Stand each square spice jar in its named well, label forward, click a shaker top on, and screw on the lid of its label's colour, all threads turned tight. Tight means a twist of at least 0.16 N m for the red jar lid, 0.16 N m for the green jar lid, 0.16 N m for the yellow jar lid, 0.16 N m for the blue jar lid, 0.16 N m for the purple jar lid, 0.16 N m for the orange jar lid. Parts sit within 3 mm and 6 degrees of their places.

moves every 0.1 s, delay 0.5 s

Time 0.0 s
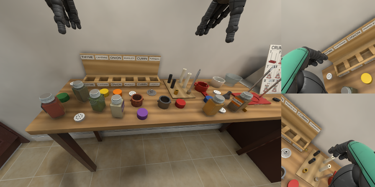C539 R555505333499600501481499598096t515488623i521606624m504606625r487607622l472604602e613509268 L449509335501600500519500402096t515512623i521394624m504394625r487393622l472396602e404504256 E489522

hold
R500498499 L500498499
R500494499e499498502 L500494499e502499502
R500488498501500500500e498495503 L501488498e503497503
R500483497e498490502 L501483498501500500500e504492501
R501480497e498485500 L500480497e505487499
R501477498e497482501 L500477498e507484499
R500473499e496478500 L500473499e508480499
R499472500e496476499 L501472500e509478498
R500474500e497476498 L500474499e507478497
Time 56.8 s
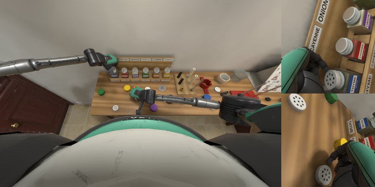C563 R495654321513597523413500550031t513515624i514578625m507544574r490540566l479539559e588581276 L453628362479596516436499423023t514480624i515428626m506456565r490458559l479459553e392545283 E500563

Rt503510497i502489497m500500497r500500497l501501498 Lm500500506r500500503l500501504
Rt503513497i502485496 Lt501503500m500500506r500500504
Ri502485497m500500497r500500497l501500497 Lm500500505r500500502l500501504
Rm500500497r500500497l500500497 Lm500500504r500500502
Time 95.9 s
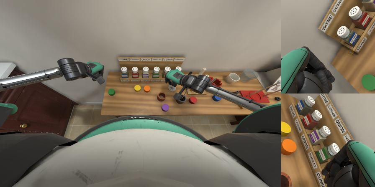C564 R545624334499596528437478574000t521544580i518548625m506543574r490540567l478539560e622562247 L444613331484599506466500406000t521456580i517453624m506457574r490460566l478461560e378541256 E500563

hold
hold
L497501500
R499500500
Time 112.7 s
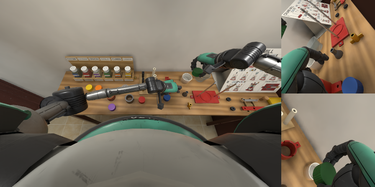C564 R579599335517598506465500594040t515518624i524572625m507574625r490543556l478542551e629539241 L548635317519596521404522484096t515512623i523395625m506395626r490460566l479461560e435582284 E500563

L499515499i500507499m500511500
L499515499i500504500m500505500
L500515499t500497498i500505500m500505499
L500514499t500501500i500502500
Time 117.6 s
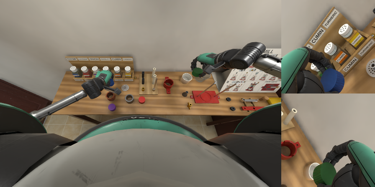C564 R579600335517598506465500594040t514517624i523572625m506574625r490543556l478542551e629539241 L453625332487596525483522404040t513484624i524428625m506428625r490457555l478458550e388572244 E500563

B500543499
Rt501521496 B501549499
B501554499
B500558499
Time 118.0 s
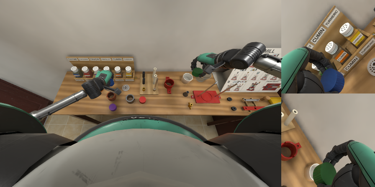C564 R578600335516598506465500594040t514517624i523572625m506574625r490543556l478542551e627539241 L452625332486596525483522404040t513484624i524428626m506428625r490457555l478458550e386572244 E500563

B500559499
Lm500509498 B500559499
B501557499
B500554500
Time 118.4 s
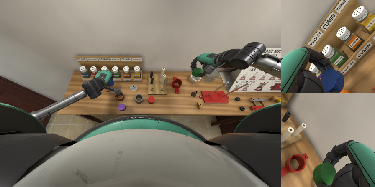C564 R579600335516598506465500594040t514517624i523572625m506574625r490543556l478542551e629539241 L453625332487596525483522404040t513484624i524428626m506428625r490457555l478458550e388572245 E500563

B500549500
B500542499
B501534499
B500525500
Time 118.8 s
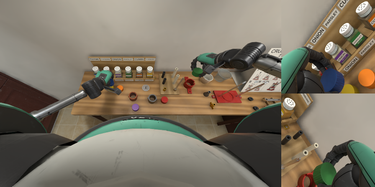C564 R579600335517598506465500594040t514518624i523572625m506574625r490543556l478542551e626539241 L453625332487596525483522404041t513484624i524428626m506428625r490457555l478458550e386572245 E500563

B500516500
hold
hold
hold
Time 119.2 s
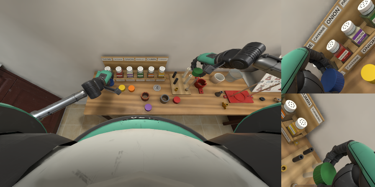C564 R579599335517598506465500594040t514518624i523572625m506574625r490543556l478542551e629539241 L453625332487596525483522404041t513484624i524428626m506428626r490457555l478458550e389572244 E500563

hold
hold
hold
hold
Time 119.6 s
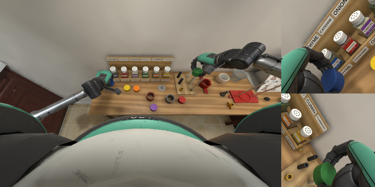C564 R579599335517598506465500594040t514518624i523572625m506574625r490543556l478542551e630539241 L453625332487596525483522404041t513484624i524428626m506428626r490457555l478458550e389572244 E500563

hold
hold
R493502504500498500500e498512504 L501495501500494500500
R483503507501496500500 L500491503500487500500
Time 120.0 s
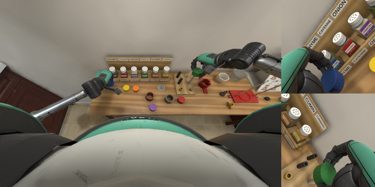C564 R579600335517598506465500594040t514518624i523572625m506574625r490543556l478542551e628539241 L453625332487596525483522404041t513484624i524428626m506428626r490457555l478458550e388572244 E500563

R473504511502492501500 L501489505500482500500
R461508515502484502500 L501489509500476500500
R450511521504475502500 L501490512500470500500t503477495i498512497m500510497
R444512523505467503500t501522495m500489496 L501491514500466500500t503474494i498513497m500511496
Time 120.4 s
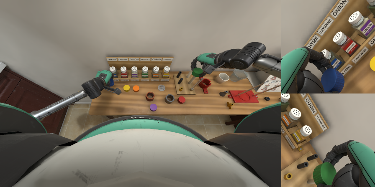C564 R579600335517598506465500594040t514518624i523572625m506574625r490543556l478542551e628540242 L453625332487596525483522404041t513484624i524428626m506428626r490457555l478458550e389573245 E500563

R444513523505463505500t501525494i499489498m500488496 L500492516500465500500t503471493i498515496m500513496
R446514524504461506500t502528493i499488498m500486496 L500493518500465501500t503470492e550518532
R446515524504459507500t502530492i499487497m500486495 L500494520500468501500e547510535
R446515525503459507500 L500494528500477501500e538502534
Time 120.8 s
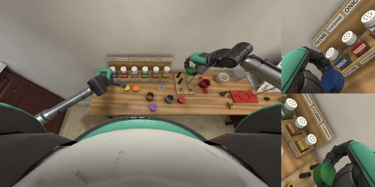C564 R569602340515598510454498589040t514518624i523572625m506574625r490543556l478542551e624554246 L453621334482596521506522403041t513484624i524428626m506428626r490457555l478458550e396580247 E500563

R446515525502461507500t503529492 L499496535500486500500e528496531
R446516525501465507500 L498500540
R449518524501469506500 L498505538
R458518519501477504500 L498508529
